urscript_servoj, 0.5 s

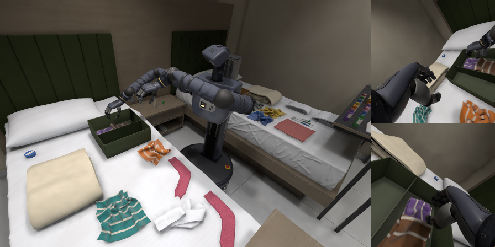R joints 89 99 -102 107 51 -32 46, 490 -552 727, 25 -6 -97, 93 -25 25, 32, tips 15 23 124, 21 70 126, 4 71 125, -12 71 121, -28 73 109. L joints 114 0 -83 93 70 -65 62, 460 -219 971, 19 -17 -97, -71 65 -26, 38, tips 15 -20 124, 21 -73 125, 4 -73 125, -13 -74 122, -27 -76 109. Torso joints 465. Base. Camera 1055 478 1437, -68 -47 -56, -60 79 7
servoj([1.5453, 1.7235, -1.7871, 1.8669, 0.8827, -0.5663, 0.8079]) # right
rq_move(169) # right
set_thumb([0.015, 0.023, 0.124]) # right
set_index([0.021, 0.070, 0.126]) # right
set_middle([0.004, 0.071, 0.125]) # right
set_ring([-0.012, 0.071, 0.121]) # right
set_little([-0.028, 0.073, 0.109]) # right
servoj([1.9845, -0.0057, -1.4567, 1.6240, 1.2206, -1.1377, 1.0750]) # left
rq_move(154) # left
set_thumb([0.015, -0.020, 0.124]) # left
set_index([0.021, -0.073, 0.125]) # left
set_middle([0.004, -0.073, 0.125]) # left
set_ring([-0.013, -0.074, 0.122]) # left
set_little([-0.027, -0.076, 0.109]) # left
set_torso([0.465])
set_base([0.000, 0.000, 0.0000])

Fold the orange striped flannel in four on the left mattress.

servoj([1.5851, 1.7556, -1.5776, 1.9375, 1.2163, -0.8860, 0.5314]) # right
set_index([0.021, 0.070, 0.125]) # right
set_index([0.021, -0.074, 0.125]) # left
set_base([0.000, 0.000, -0.0001])
